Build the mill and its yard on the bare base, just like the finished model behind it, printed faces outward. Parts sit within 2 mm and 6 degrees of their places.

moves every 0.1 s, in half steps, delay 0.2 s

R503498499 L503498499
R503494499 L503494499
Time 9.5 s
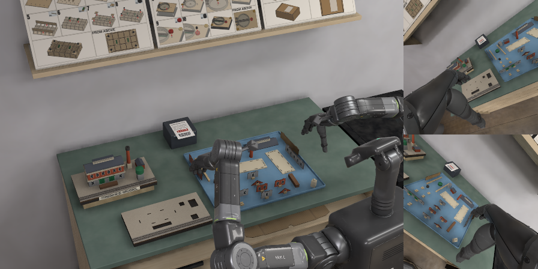C536 R607787642500600500452500588096t515488623i521606624m504606625r487607622l472604602e691759648 L514778576500600500548500412096t515512623i521394624m504394625r487393622l472396602e527767486

R503484497e497494501 L503484497e504482495
R505472498e496486498 L505470498e510464491
R505458498502500501500e497474497 L505456498502500501500e514448488
R505452498e498468495 L505452498e513444490
R503440499e498458490 L503440497e514434493
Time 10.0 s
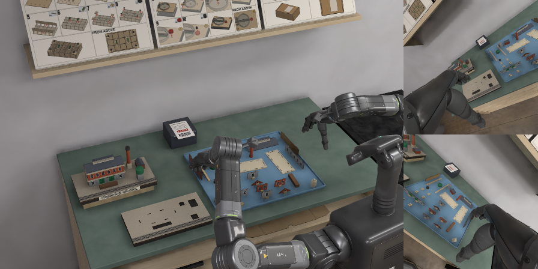C536 R608782642500600500452500588096t515488623i521606624m504606625r487607622l472604602e691757648 L514773576500600500548500412096t515512623i521394624m504394625r487393622l472396602e529761485

R503448499e499460491 L503446499e511438494
R502454501e501460492 L502452501e509444495
R502460501e500462494 L501458503e507448494
R501456503e500460494 L501456503e507446494
R501454503e500458494 L502454501e507446494
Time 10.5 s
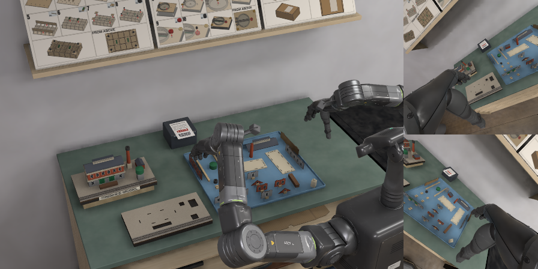C536 R608769641500600501452499588096t515488623i521606624m504606625r487607622l472604602e691746645 L514760575500600501548501412096t515512623i521394624m504394625r487393622l472396602e532746484

R502454501e500458494 L502454501e506448496
R502458501e502460494 L502456501e505450498
R502458501e502460496 L503456503e505450498
R501458503e502460496 L503456503e503450499
R501458503e499460497 L501456503e503450499
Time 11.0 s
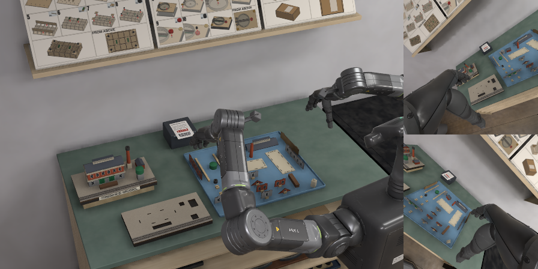C536 R608758641500600501452499588096t515488623i521606624m504606625r487607622l472604602e691736644 L514749575500600501548501412096t515512623i521394624m504394625r487393622l472396602e534732483

R501456503e499458497 L501454503e503450499
R502456501e499460497 L502456501e503452499
R502454501e499460497 L502454501e503452499
R504456502e498462499 L502456501e502454501
R503458503e498462499 L504458502e499454502
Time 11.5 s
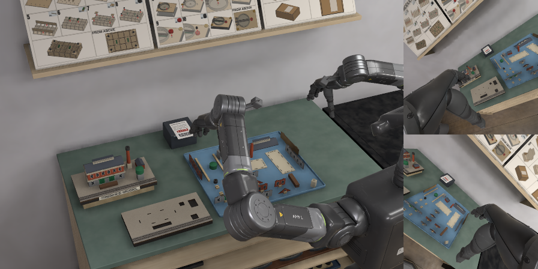C536 R608747642500600501452500588096t515488623i521606624m504606625r487607622l472604602e691725643 L514738576500600501548501412096t515512623i521394624m504394625r487393622l472396602e534719482

R501466503498500499500e499466502 L504466502e498460499
R502476501e498474504 L502476501e496470498
L502488501e497484501
Le499496502
hold
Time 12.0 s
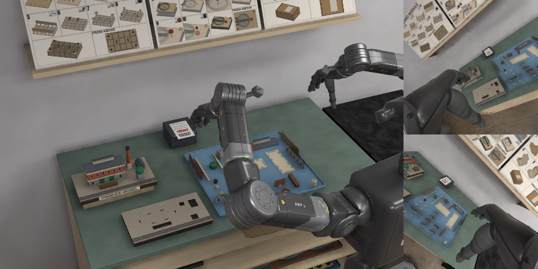C536 R607740642501600500452500588096t515488623i521606624m504606625r487607622l472604602e691718644 L514731576500600501548501412096t515512623i521394624m504394625r487393622l472396602e534711482

hold
hold
hold
B501501501
B504506505
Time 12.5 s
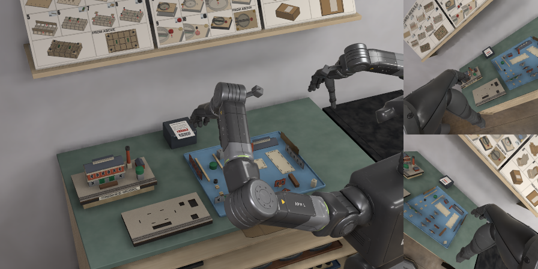C536 R608740642501600500452500588096t515488623i521606624m504606625r487607622l472604602e691718644 L514731576500600501548501412096t515512623i521394624m504394625r487393622l472396602e534711482

B508514510
L496498500498500499500 B513523517
R489500500500500500500 L489502500 B517531522
B521539528
B525546533
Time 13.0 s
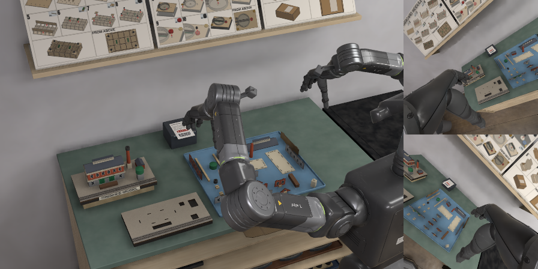C536 R595740640500600500448500586096t515488623i521606624m504606625r487607622l472604602e676718646 L504730570500600500552500414096t515512623i521394624m504394625r487393622l472396602e527710478

B528551537
B530555540
B531558542
B533562544
B534564546
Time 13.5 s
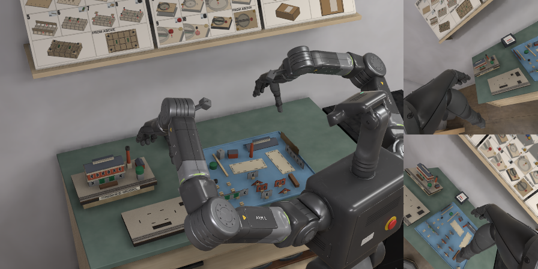C536 R551740632500600500437500578096t515488623i521606624m504606625r487607622l472604602e633719648 L470731551500600500563500422096t515512623i521394624m504394625r487393622l472396602e507710461

B534563546
B533562545
B532559543
B531557541
B528551537
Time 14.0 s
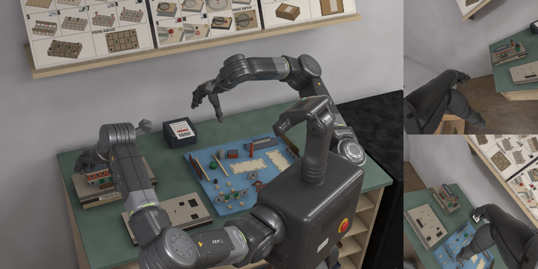C536 R501740613500600500426500567096t515488623i521606624m504606625r487607622l472604602e579719642 L434731520501600500574500433096t515512623i521394624m504394625r487393622l472396602e485710438

B525546533
B521539528
B518532524
B514525518
B509516512
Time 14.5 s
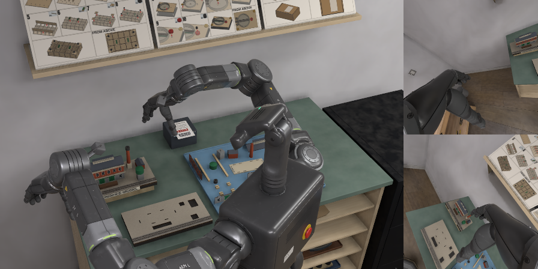C536 R468740595500600500419500558096t515488623i521606624m504606625r487607622l472604602e544719633 L413731495500600500581500442096t515512623i521394624m504394625r487393622l472396602e473710420

B504508505
hold
hold
hold
hold
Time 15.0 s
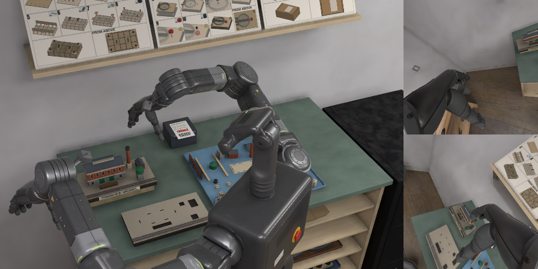C536 R463740592500600500417500556096t515488623i521606624m504606625r487607622l472604602e537719631 L410730491500600500582500443096t515512623i521394624m504394625r487393622l472396602e470710416

hold
hold
hold
hold
hold
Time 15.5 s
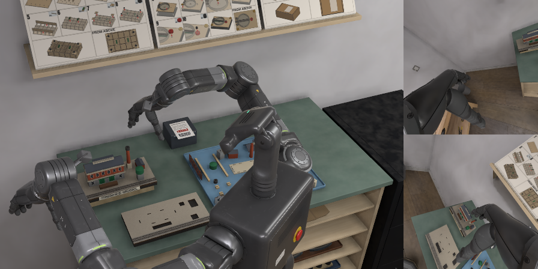C536 R462740591500600500417500556096t515488623i521606624m504606625r487607622l472604602e536719631 L409731490501600500583500444096t515512623i521394624m504394625r487393622l472396602e470710416

hold
hold
Ri501500500r500495501
Rm501500500r500472499l501485506
Ri502500500m502500500r501440477l505454502
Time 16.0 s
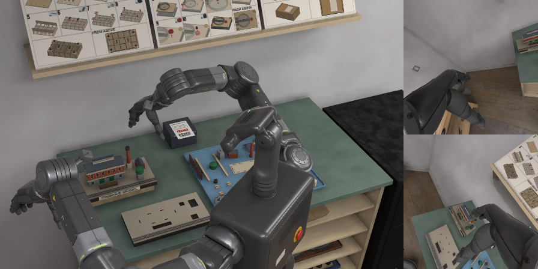C536 R463740592500600500417500556096t515488623i521606624m504606625r487606622l472604602e536719631 L409731491500600500583500444096t515512623i521394624m504394625r487393622l472396602e470710416

Rr502440452l507436478
Rr504464447l506451454
Rl504479458
Rr500500487l501499476
hold
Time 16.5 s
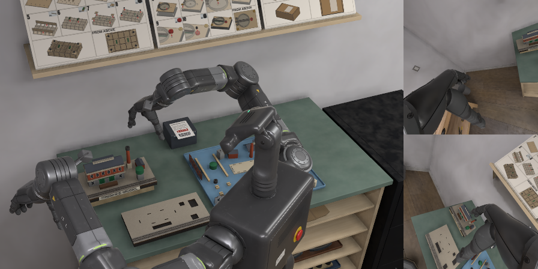C536 R463740592500600500417500556096t515488623i523606624m506606625r490540570l478537568e536719631 L409730491500600500583500444096t515512623i521394624m504394625r487393622l472396602e470710416

Rr500500499
R503502499496500500500l501500498
R502506496488502502500
R499512493480502502500l500500499
R498518488470504500500
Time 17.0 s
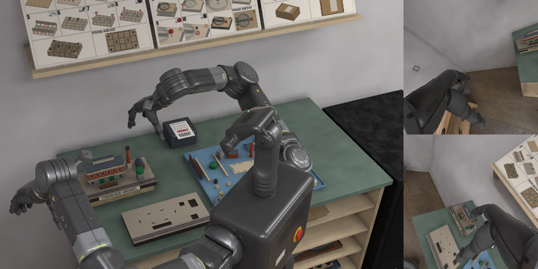C536 R463741591500600497418502557096t515488623i523606624m506606625r490540566l479539560e536719631 L409731491500600500583500444096t515512623i521394624m504394625r487393622l472396602e470710416

R498522484459506500500e508532518
R497522477448510500500e512538522
R496520472439514501500e516542524
R498514473429518499500e519554527
R498508473419522497500e524564530
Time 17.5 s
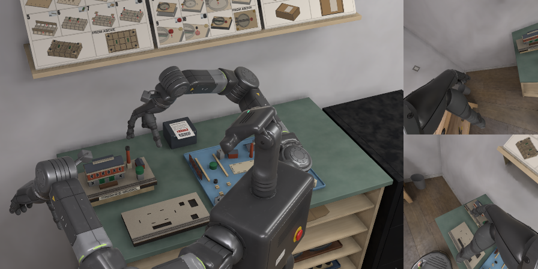C536 R461746584498591460422523558096t515488623i523606624m506606625r490540566l478539560e538728636 L409731491500600500583500444096t515512623i521394624m504394625r487393622l472396602e470710416

R498498480412526494500e529570529
R498486490402532490500e534574527
R496472505393538486500e541578526
R493464523387542481500e551578523
R491456548381546474500
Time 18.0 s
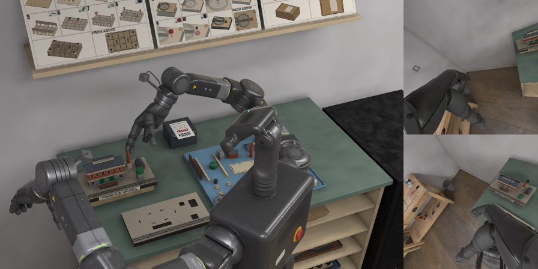C536 R459742578484536408438569538096t515488623i523606624m506606625r490540566l478539560e546745643 L409731491500600500583500444096t515512623i521394624m504394625r487393622l472396602e470710416

R491454579374548469500
R493456612369550465500
R494470645365552461500
R499486673361552459500
R510510695358550461500
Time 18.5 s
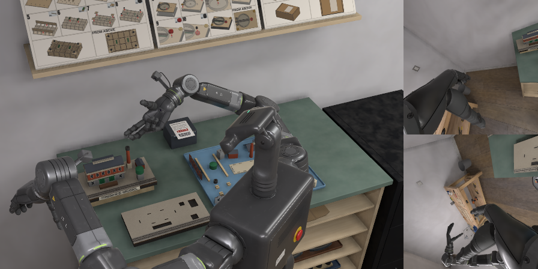C536 R455729601442449437464586464096t515488623i523606624m506606625r490540566l478539560e563764647 L409730491500600500583500444096t515512623i521394624m504394625r487393622l472396602e470710416

R526536714353552463500
R543564726352552466500
R563588723352554471500
R583606708358554476500
R602616687366556483500
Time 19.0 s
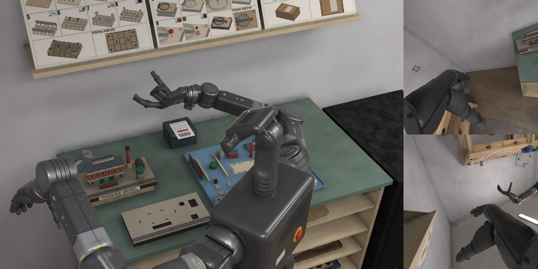C536 R461740659419460543450509414096t515488623i523606624m506606625r490540566l478539560e587773644 L409730491500600500583500444096t515512623i521394624m504394625r487393622l472396602e470710416

R613618662376556490500
R620614634388558494500
R623602610399558499500e562472480
R623592586406558502500
R618580566414558503500
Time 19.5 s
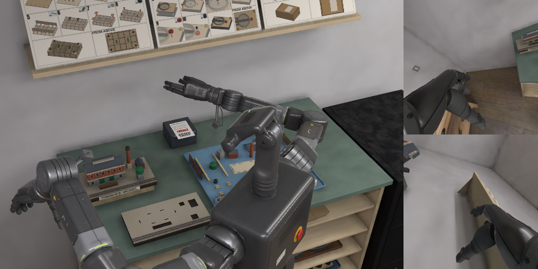C536 R491773700451540578419447476096t515488623i523606624m506606625r490540566l478539560e606769639 L410730491500600500583500444096t515512623i521394624m504394625r487393622l472396602e470710416

R610574548420558504500
R602564531428560502500e525452491
R591554516436558504500e516454494
R580548505443556502500
R569540496449552503500e503454497
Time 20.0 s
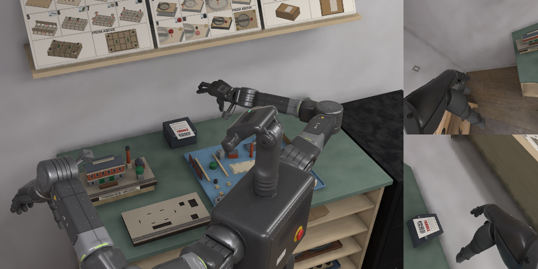C536 R520793710482584550429453553096t515488623i523606624m506606625r490540566l478539560e615756637 L410730491500600500583500444096t515512623i521394624m504394625r487393622l472396602e470710416

R558534490454548500500e497458501
R548528483461544499500e496458500
R540522482466542499500e493464501
R533516479470538498500e488464504
R524514480475532498500e488470504
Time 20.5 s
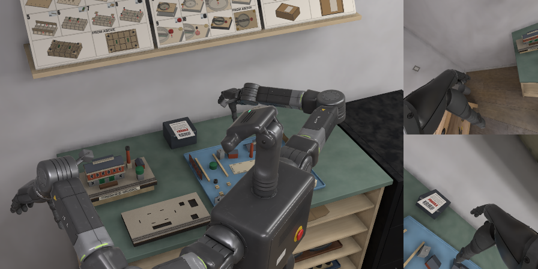C536 R535802707495598519461480590096t515488623i523606624m506606625r490540566l478539560e614746637 L410730491500600500583500444096t515512623i521394624m504394625r487393622l472396602e470710416

R519514480479528498500e488476504
R516510483484524498500
R511506485488518497500
R507506488491512496500
R503502493494508498500
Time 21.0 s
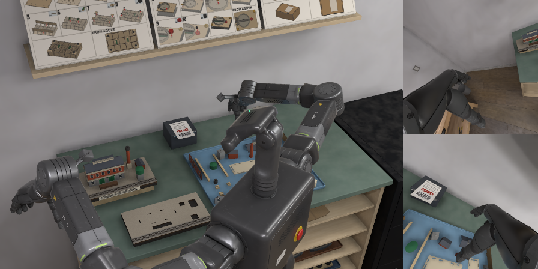C536 R540806701499600503483497599096t515488623i523606624m506606625r490540566l478539560e612740637 L410730491500600500583500444096t515512623i521394624m504394625r487393622l472396602e470710416

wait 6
R498498499
hold
hold
R499512497t500501500i501497501m500499500
R499530497t500506501i501490501m500493500
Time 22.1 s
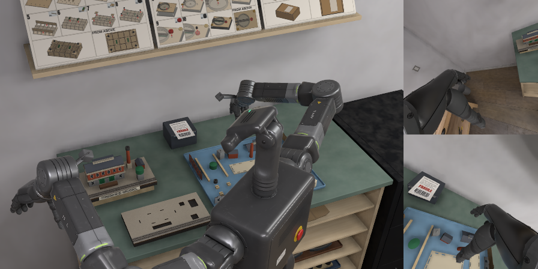C536 R540806701500600500487500599096t515488623i523606624m506606625r490540566l478539560e611739638 L410730491500600500583500444096t515512623i521394624m504394625r487393622l472396602e470710416

R497554497t500512501i500485501m500488500
R496568498t500514501i500488500m500488500
R496584498t500513500i500489500m500488500
R494590500t500512500i500488500m500488500
R494584498t500513500i500488500m500488500
